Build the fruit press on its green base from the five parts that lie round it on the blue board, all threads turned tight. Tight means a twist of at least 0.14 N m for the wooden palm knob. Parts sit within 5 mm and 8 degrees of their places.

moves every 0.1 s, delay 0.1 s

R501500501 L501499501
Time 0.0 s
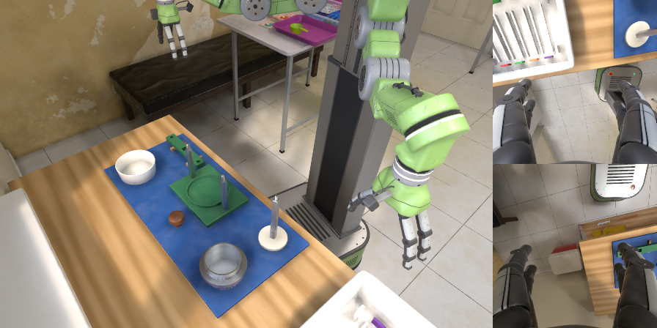C542 R435628540500600500547500412126t518426647i518574647m482574647r482426647e508589535 L567637348500600500453500588126t518574647i518426647m482426647r482574647e577596422

B503500506
B512501521
L500500500 B522502539
B529502552
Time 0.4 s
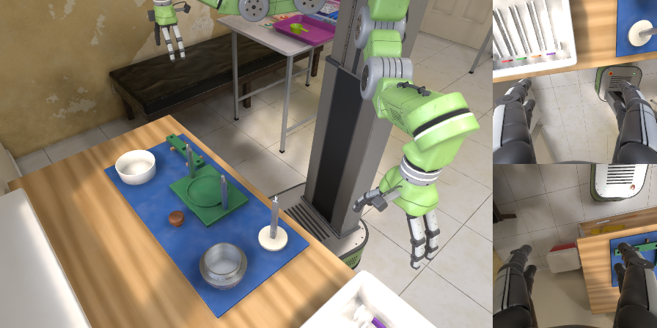C542 R432628533500600500551500414126t518426647i518574647m482574647r482426647e505589533 L572636348500600500449500586126t518574647i518426647m482426647r482574647e578596421

B531502556
B529503550
B520502536
R504497503 B509501517
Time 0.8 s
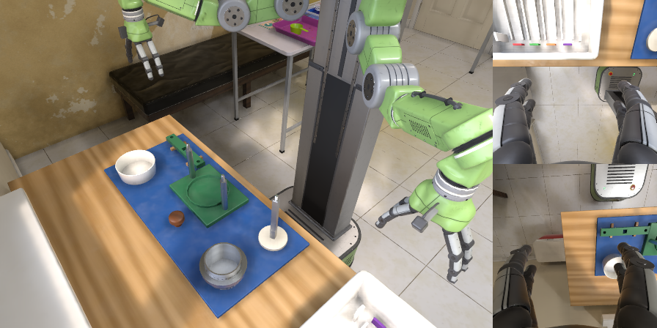C542 R415629500501600501564500423126t518426647i518574647m482574647r482426647e489589512 L583637339501600501436500577126t518574647i518426647m482426647r482574647e580596414

hold
hold
hold
hold
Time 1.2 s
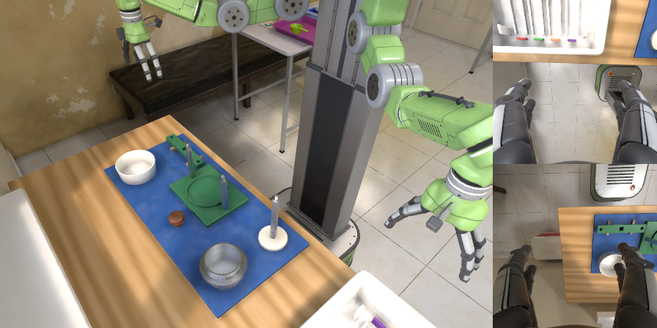C542 R417628502500600500564500423126t518426647i518574647m482574647r482426647e489589511 L587636341500600500436500576126t518574647i518426647m482426647r482574647e580596414

hold
hold
hold
hold
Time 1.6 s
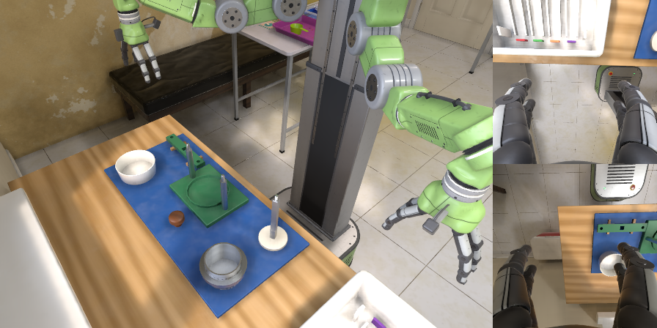C542 R416629500500600500564500423126t518426647i518574647m482574647r482426647e489589511 L585637340500600500436500576126t518574647i518426647m482426647r482574647e580596414

hold
hold
R499500489500504500500 L489499502t500494500i500506500m500506500r500494500
R498500475500508500500 L476499503t500489500i500511500m500511500r500489500
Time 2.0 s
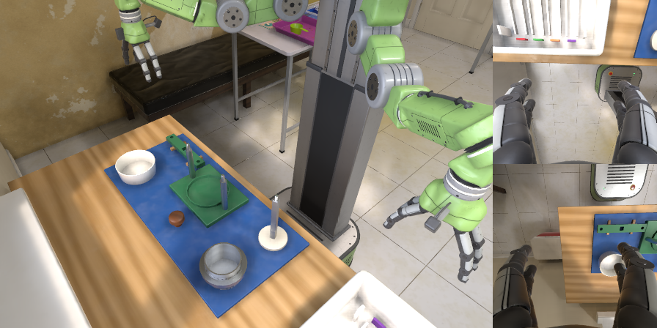C542 R416628499500600500563500422126t518426647i518574647m482574647r482426647e488589511 L584636341500600500436500576126t518573647i518427647m482427647r482573647e580596414

R498500460500513500500 L462498505t500489500i500512500m500512500r500488500
R498502451500517500500 L453497508500501500500t500491500i500511500m500511500r500489500
R498508448500519500500e488506481 L449496509500506500500t500493500i500504500m500504500r500496500
R499515450499519500500e491505481 L449496509500512501500i500504500m500504500r500496500
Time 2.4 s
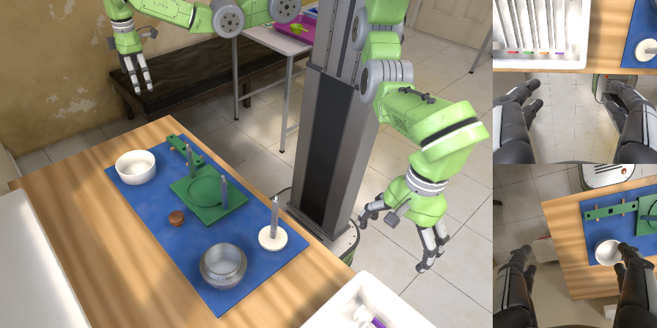C542 R415629482500600501547501412126t518426647i518574647m482574647r482426647e485591506 L568636343501600500437501577104t518560647i518440647m482440647r482560647e576594416

R499525454499519501500 L448496509500517501500t500500501i500509501m500509501r500491501
R499533458499519501500 L448497509500519501500t500504500i500501500m500501500r500499500
R499540464499519501500 L448501509500520501500t500499500i500500499m500500499r500500499
R499544467498519501500 L449506509501520501500t500492500i500510500m500510500r500490500
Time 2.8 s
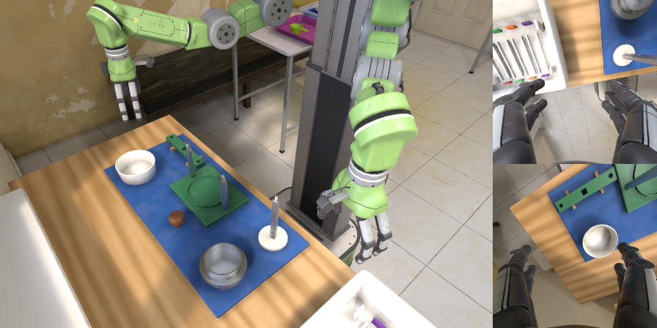C542 R415641463501600501520501402126t518426647i518574647m482574647r482426647e481596498 L546635346501600499457501590099t518560647i518445647m482445647r482555647e571593417

R499545469498519501500 L450511508501520501500t500498499i500499499m500499499r500501499
R499544470499518501500 L451516508500520501500t500500499i500497500m500497500r500503500
R500542473499515501500 L454522508500520501500
R500538477498511501500 L455525508500519501500t500501500
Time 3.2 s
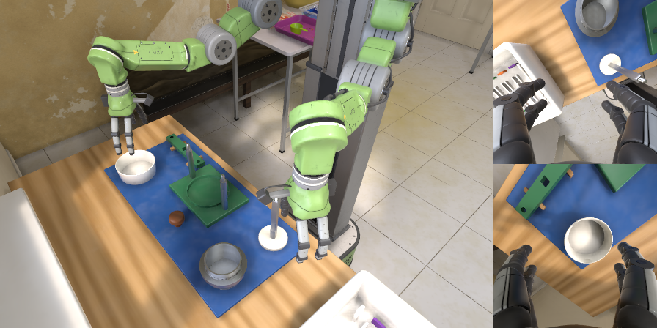C542 R414660450501600501494502400126t518426647i518574647m482574647r482426647e478605492 L524640349501600500486500599095t518556646i518445647m482445647r482555647e564595414

R500530485498506501500 L455526508500514501500
R500521492 L455526507499508501500
R500511497 L456526507
R501503500499500501500 L456526508
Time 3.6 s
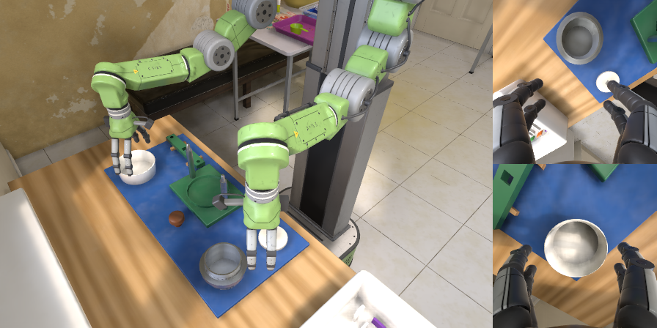C542 R414672443501600500486500401126t518426647i518574647m482574647r482426647e476608488 L503653352501600500503500600098t518557647i518443647m482443647r482557647e553599410

L460525507
L466524506
L477520504
L487515502
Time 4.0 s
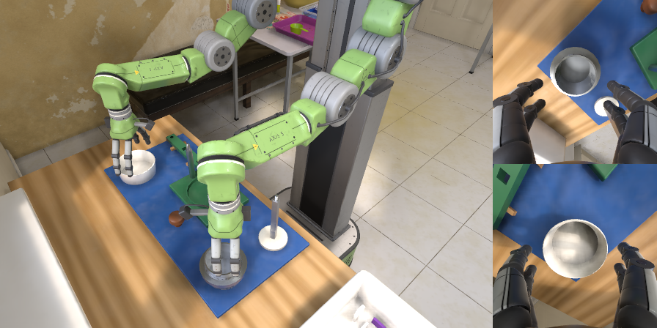C542 R414672444500600500486500401126t518426647i518574647m482574647r482426647e477609489 L488663355501600500503500600098t518557647i518443647m482443647r482557647e544600408

Re498498499 L496508500e497509498
L500503501
hold
L501498500500500501500
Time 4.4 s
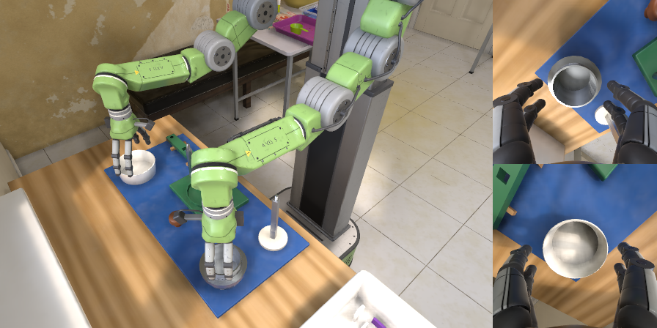C542 R414672444500600500486500401126t518426647i518574647m482574647r482426647e477608489 L487666355501600500503500600098t518557647i518443647m482443647r482557647e543602408

L501499500
R500500500
R500505500
R501510500
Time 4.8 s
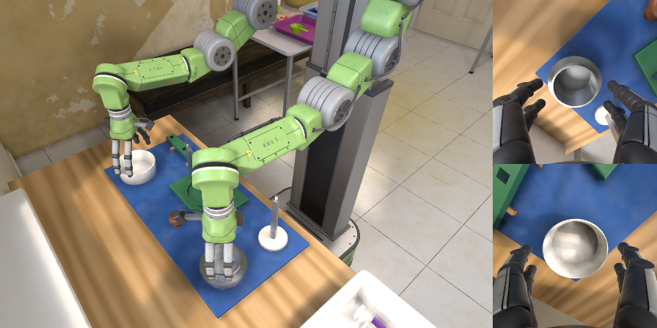C542 R413673443500600500486500401126t518426647i518574647m482574647r482426647e477608488 L486666355500600500503500600098t518557647i518443647m482443647r482557647e544602408

R501514500
R501515500t500503500i500497500m500497500r500503500
R501513501t500508500i500492500m500492500r500508500
R501509501500500501500t500512500i500488500m500488500r500512500
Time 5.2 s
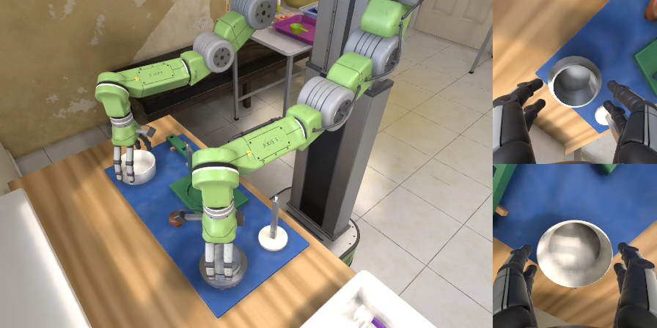C542 R414678443500600500486500401126t518428647i518572647m482572647r482428647e476609488 L487666355500600500503500600098t518557647i518443647m482443647r482557647e544602408

R500504501t500511500i500489500m500489500r500511500
Rt500508500i500491500m500491500r500509500
R501499501500500500500t500500501i500499500m500501500r500501500
Rt500499501i500493501m500494501r500506501
Rt500504502i500486502m500487502r500513502
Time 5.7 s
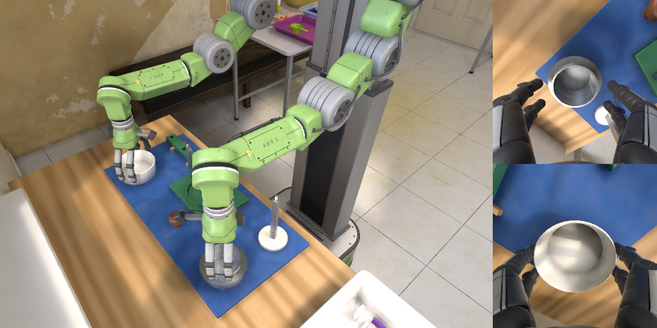C542 R413680443500600500486500401110t518437647i518563646m482563647r482438647e477610488 L487666355500600500503500600098t518557647i518443647m482443647r482557647e544602408

Rt500508502i500482502m500482502r500517502
Ri500484502m500485502
Ri500485502
hold
R502498501
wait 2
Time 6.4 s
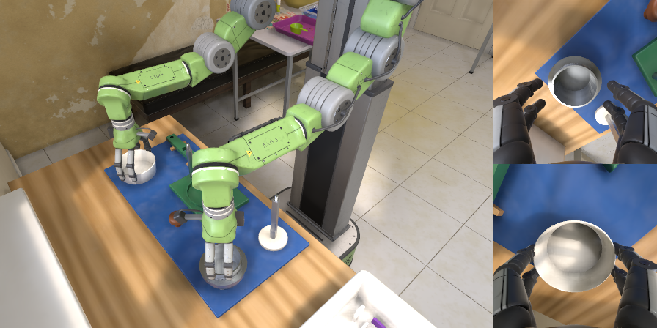C542 R414680444500600500486500401108t519437648i518561647m482560647r482438647e477610488 L487666355500600500503500600098t518557647i518443647m482443647r482557647e544602408

hold
R502489500
R506477498
R513465495
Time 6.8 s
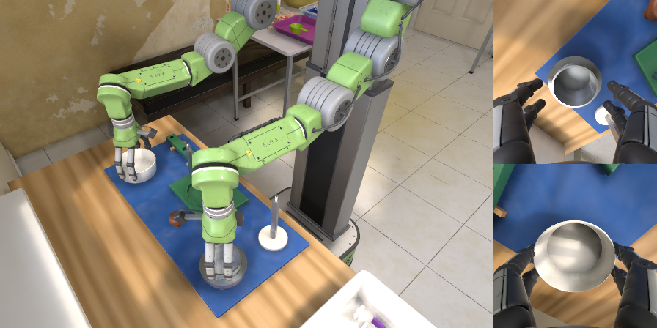C542 R415676443500600500486500401108t519437648i518561647m482560647r482438647e478610489 L486666355500600500503500600098t518557647i518443647m482443647r482557647e544602408

R522459492
R527456489
R529457488
R530458488
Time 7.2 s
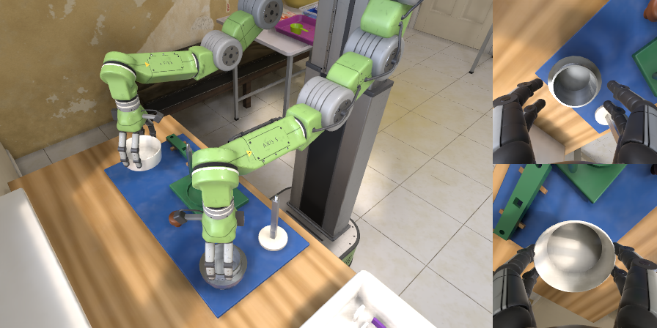C542 R425658439499600500486500401108t519437648i518561647m482560647r482438647e484608489 L487666355500600500503500600098t518557647i518443647m482443647r482557647e544602407

R530459487
R531460487
R533461486
R537466485e513475496 Le499501499
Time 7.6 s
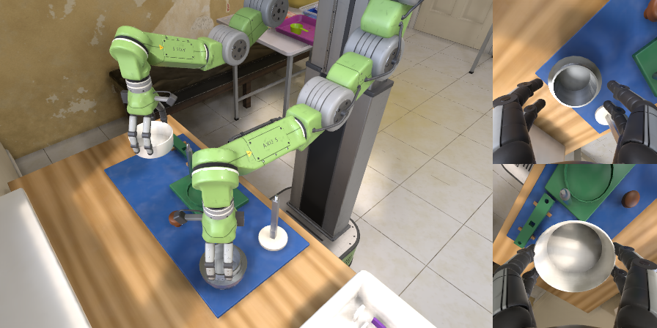C542 R437642433499600500486499401108t519437648i518561647m482560647r482438647e489602488 L487666355500600500503500600098t518557647i518443647m482443647r482557647e543602407

R541473484
R545481482
R547491481
R546501481
